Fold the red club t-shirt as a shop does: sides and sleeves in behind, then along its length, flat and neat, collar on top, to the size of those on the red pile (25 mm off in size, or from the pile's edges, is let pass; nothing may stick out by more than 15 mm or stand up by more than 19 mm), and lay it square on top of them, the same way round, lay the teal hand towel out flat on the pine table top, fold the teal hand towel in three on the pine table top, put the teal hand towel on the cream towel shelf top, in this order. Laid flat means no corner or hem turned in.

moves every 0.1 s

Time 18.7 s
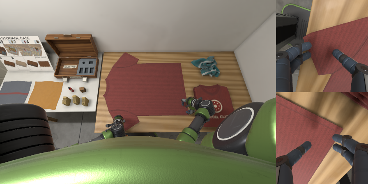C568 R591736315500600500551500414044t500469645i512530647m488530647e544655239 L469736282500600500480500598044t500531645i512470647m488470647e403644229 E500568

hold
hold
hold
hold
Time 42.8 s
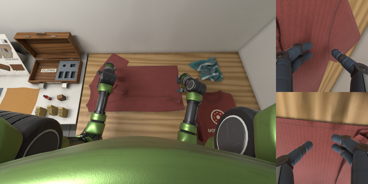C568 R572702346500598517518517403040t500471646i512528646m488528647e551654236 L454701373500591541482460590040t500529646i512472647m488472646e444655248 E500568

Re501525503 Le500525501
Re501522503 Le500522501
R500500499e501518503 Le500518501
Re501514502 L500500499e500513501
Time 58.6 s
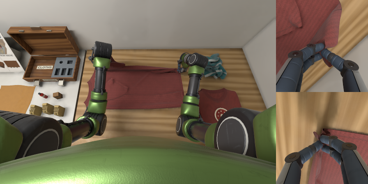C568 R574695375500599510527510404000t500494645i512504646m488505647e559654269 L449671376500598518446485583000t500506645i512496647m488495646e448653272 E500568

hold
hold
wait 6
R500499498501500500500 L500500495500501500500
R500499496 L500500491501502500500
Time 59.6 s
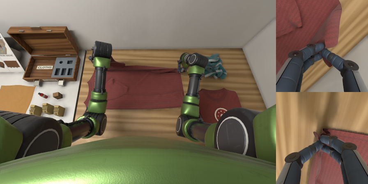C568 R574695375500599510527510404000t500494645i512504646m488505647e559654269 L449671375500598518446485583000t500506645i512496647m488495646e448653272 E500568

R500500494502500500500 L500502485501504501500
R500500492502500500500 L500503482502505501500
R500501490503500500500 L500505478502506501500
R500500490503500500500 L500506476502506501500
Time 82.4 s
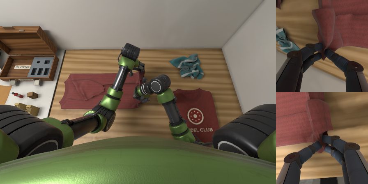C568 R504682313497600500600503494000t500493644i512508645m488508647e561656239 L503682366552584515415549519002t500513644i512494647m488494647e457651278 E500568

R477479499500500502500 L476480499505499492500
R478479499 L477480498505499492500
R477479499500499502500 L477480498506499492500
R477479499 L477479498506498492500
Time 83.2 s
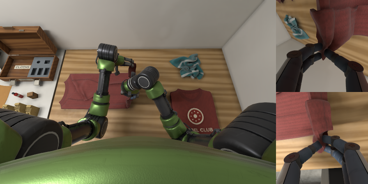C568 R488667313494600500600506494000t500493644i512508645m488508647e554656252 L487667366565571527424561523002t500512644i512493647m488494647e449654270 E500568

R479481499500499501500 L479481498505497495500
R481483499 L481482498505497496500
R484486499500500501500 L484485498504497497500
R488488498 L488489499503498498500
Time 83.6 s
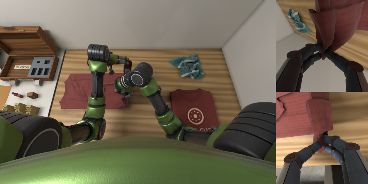C568 R481661313494600500600506495000t500493644i512508645m488508647e549656258 L480661365567566534426563524002t500512644i512493647m488494647e447655267 E500568

R493493498 L493493499
R497496499
hold
hold
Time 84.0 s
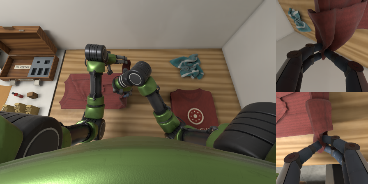C568 R480660313493600500600507495000t500493644i512508645m488508647e547656259 L479660365567565534426563524002t500512644i512493647m488494647e447655267 E500568

hold
hold
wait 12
B500502500
B500512500
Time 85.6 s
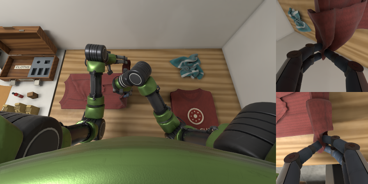C568 R480660313493600500600507495000t500493644i512508645m488508647e547656259 L479660365567566534426563524002t500512644i512493647m488494647e447655267 E500568

B500528500
B500543501
B500551501
B500553501
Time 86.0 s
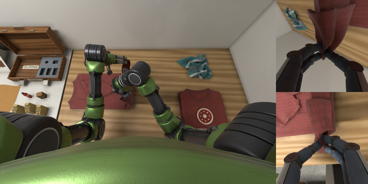C568 R479660313493600500600507495000t500493644i512508645m488508647e550656260 L478660365567565534426563524002t500512644i512493647m488494647e449655267 E500568

B500549501
B500539501
B500523500
hold
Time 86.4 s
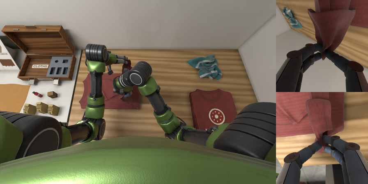C568 R482660313494600500600506495000t500493644i512508645m488508647e551656259 L481660365568565534427564524001t500512644i512493647m488494647e450655267 E500568

B500500500
B500500501
B500502500
B500504500
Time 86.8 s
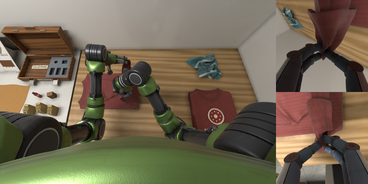C568 R479660313493600500600507495000t500493644i512508645m488508647e546656259 L479660365567566534426563524002t500512644i512493647m488494647e446655267 E500568

B500506500
B500507500
B500506500
B500507500
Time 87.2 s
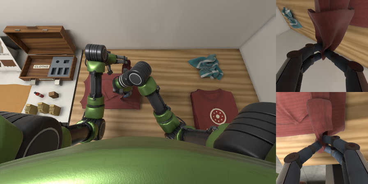C568 R480660313493600500600507495000t500493644i512508645m488508647e548656259 L479660365567565534426563524002t500512644i512493647m488494647e447655267 E500568

B500507500
B500508500
B500509501
B500510501
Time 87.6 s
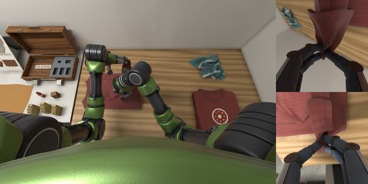C568 R480660313493600500600507495000t500493644i512508645m488508647e548656259 L479660365567566534426563524002t500512644i512493647m488494647e447655267 E500568

B500510500
B500510500
B500511500
B500511500
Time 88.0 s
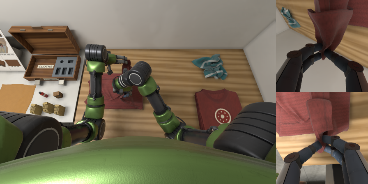C568 R480660313493600500600507495000t500493644i512508645m488508647e548656259 L479660365567566534426563524002t500512644i512493647m488494647e447655267 E500568

B500511500
B500511500
B500512500
B500511500
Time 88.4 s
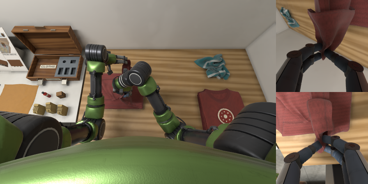C568 R480660313493600500600507495000t500493644i512508645m488508647e548656259 L479660365567566534426563524002t500512644i512493647m488494647e447655267 E500568

B500511501
B500510501
B500510500
B500510500
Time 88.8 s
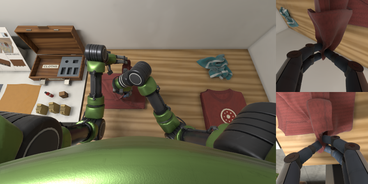C568 R480660313493600500600507495000t500493644i512508645m488508647e548656259 L479660365567565534426563524002t500512644i512493647m488494647e447655267 E500568

B500510500
B500509500
B500508500
B500507500
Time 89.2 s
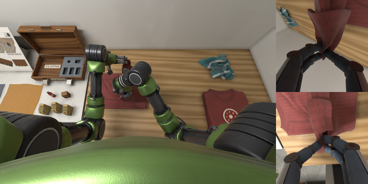C568 R480660313493600500600507495000t500493644i512508645m488508647e548656259 L479660365567565534426563524002t500512644i512493647m488494647e447655267 E500568

B500506500
B500505500
B500505500
B500504500
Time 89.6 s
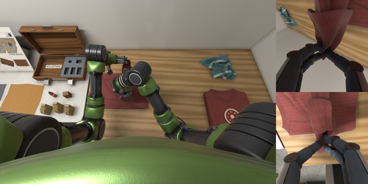C568 R480660313493600500600507495000t500493644i512508645m488508647e547656259 L479660365567566534426563524002t500512644i512493647m488494647e447655267 E500568

B500503500
hold
hold
hold
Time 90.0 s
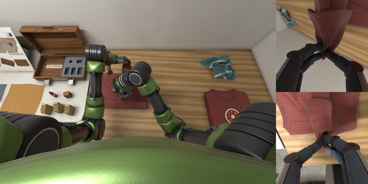C568 R480660313493600500600507495000t500493644i512508645m488508647e547656259 L479660365567565534426563524002t500512644i512493647m488494647e447655267 E500568

hold
hold
hold
hold
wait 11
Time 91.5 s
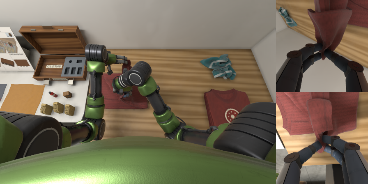C568 R480660313493600500600507495000t500493644i512508645m488508647e547656259 L479660365567566534426563524002t500512644i512493647m488494647e447655267 E500568

R496501499500500501500 L496500499
R492502499500500503500 L491502499499501500500
R486504499500500505500 L485504499498501501500
R481506499500500507500 L481506500496502501500
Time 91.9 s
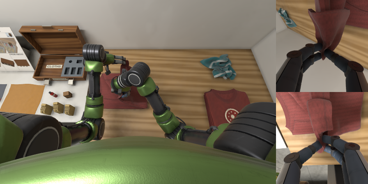C568 R476661313490599500599510495000t500493644i512508645m488508647e547656259 L476661365567566533426563524002t500512644i512493647m488494647e446655267 E500568

R477508499500500508500 L477508500496502502500
R475510499500500509500 L474510500495502502500
R475512499500500509500 L473511500495502503500
R475513498500500509500 L474512500495502503500
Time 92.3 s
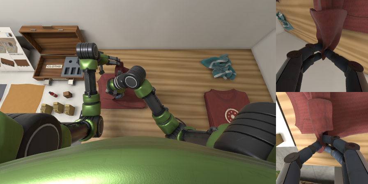C568 R467665313480598499598520495000t500493644i512508645m488508647e548656258 L466665365566570527425563522002t500512644i512493647m488494647e445654269 E500568

R476514499501500509500 L475513500495502503500
R476514499501500509500 L476514500495502503500
R477516499500501508500 L477515500494501504500
R478517499500501508500 L478516500494501505500
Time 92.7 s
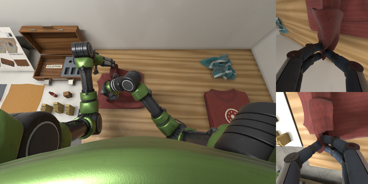C568 R458670313470595500595530495000t500493644i512508645m488508647e549656257 L458671366564574520423561519002t500512644i512493647m488494647e443654272 E500568

R479519499500500508500 L479518500494501506500
R480520499500500508500 L479519500494501507500
R480521500501500508500 L480520500494501507500
R481522500501500508500 L480521500494500507500
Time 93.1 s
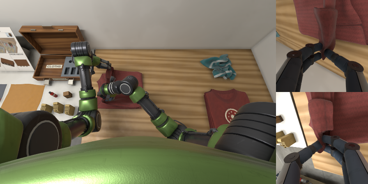C568 R451678313461592500592539495000t500493644i512508645m488508647e549656256 L450678366559580514419557516002t500512644i512493647m488494647e442653274 E500568

R481522499500500508500 L481521500494500507500
R482523499500500507500 L482521500494499507500
R483523499500500507500 L483522500494499507500
R484523500501500506500 L484523500494499507500
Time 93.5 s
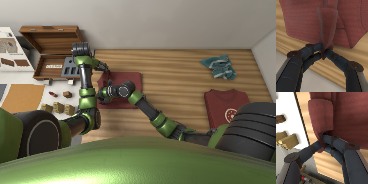C568 R444686313454589500589546495000t500493644i512508645m488508647e549656255 L443686366552585508415551511002t500512644i512493647m488494647e441652276 E500568

R484523499501500506500 L484523500494499507500
R485523499501499506500 L485523500495499508500
R486523499501499505500 L486522500495498507500
R488521499500499505500 L489520499495498506500
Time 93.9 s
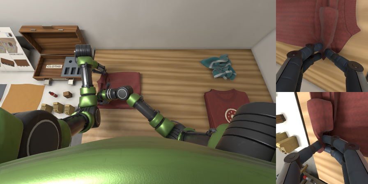C568 R438694313448586500586552496000t500493644i512508645m488508647e548656256 L438694366545589502411545506002t500512644i512494647m488494647e441652279 E500568

R491518499 L491516499496498505500
R494513499500500503500 L494512499497499504500
R497507499 L497507499499499503500
R499503499501500501500
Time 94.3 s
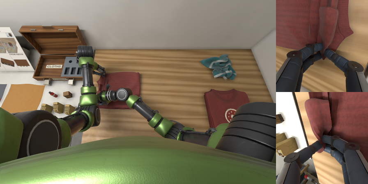C568 R436699313446584500584554496000t500493644i512507645m488507647e547656257 L435699366541591500409541503002t500512644i512494647m488494647e441651280 E500568

hold
hold
hold
hold
hold
L501499500
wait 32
R500498499t500525485i500481491m500477488 Lt500474485i500523487m500522487
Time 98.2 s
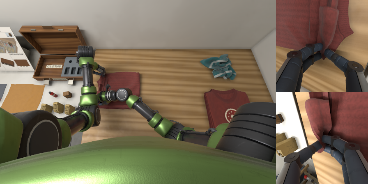C568 R436699313446584500584554497000t500493644i512507645m488507647e547656257 L435699366541591500409541503002t500512644i512494647m488494647e441651280 E500568

Rt500514491i500490495m500487493 L501498499t500483491i500513492m500512492
R500496499t500495499i500506500m500504498 L500497499t500500499i500495498m500494498
R500496499t500483501i500515501m500515499 L500496499t500511501i500484499m500483500
R499495499t500482502i500517502m500517500 L500496499t500514502i500483500m500483501
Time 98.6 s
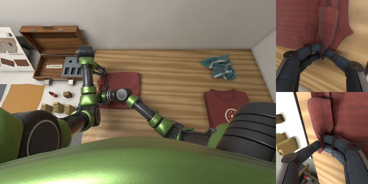C568 R436698313446584500584554497008t500487644i512513645m488512645e547656257 L435698366541591500409540503009t500515644i512488646m488488646e441651280 E500568

R499495499t500485502m500514501 L500495499t500513502i500486501m500486501
R500494499t500495501i500505501m500506501 L500495499t500505500i500494500m500494500
R500494499i500501500 L500496499t500501500m500499500
Rt500501500 L500497499t500499500
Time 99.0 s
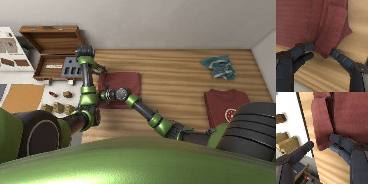C568 R436696313446584500584554497033t500474646i512524647m488524647e547656257 L435697366541591500409540503033t500526645i512476646m488475647e441651280 E500568

R500497499 L500497499
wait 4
R501499500
hold
hold
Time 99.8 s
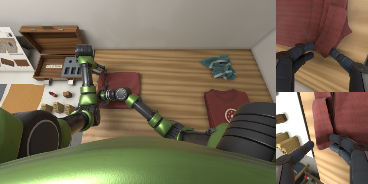C568 R435696313446584500584554497032t500475646i512524647m488524647e547656257 L435696366541591500409540503032t500525645i512476646m488476647e441651280 E500568

hold
hold
R501496499 L501496499
R501490499e499491501 L501490499e500491501
R500482499e499482501 L501481499e500482501
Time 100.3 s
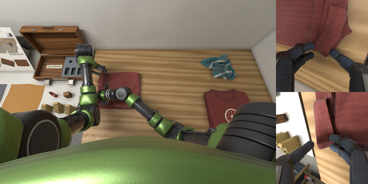C568 R436695313446584500584554497032t500475646i512524647m488524647e547657257 L435696366541591500409541503032t500525645i512476646m488476647e441652280 E500568

R500474499e499475501 L501473499e500474502
R501469498e499474501 L501469499e500473502
R501469499e500474500 L501469499e500474502
R501472499e500475500 L501472499e500474502
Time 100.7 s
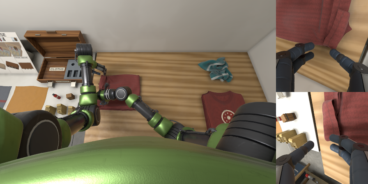C568 R435694313446584500584554497032t500475646i512524647m488524647e547657257 L435694366540591500409540503032t500525645i512476646m488476647e441652281 E500568

R501475499e499475501 L501475499e500474501
R501474499e499475501 L500474499e500474501
R501474499e499474501 L500474499e500474501
R501474499e499474501 L500473499e500474501
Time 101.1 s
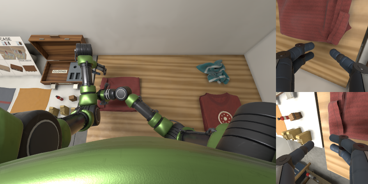C568 R436694313446584500584554497032t500475646i512524647m488524647e547657257 L435695366541591500409540503032t500525645i512476646m488476647e441652280 E500568

R501474499e499474501 L501474499e500474501
R501477499e499474501 L501477499e500474501
R501483499e499477501 L501483499e500477500
hold
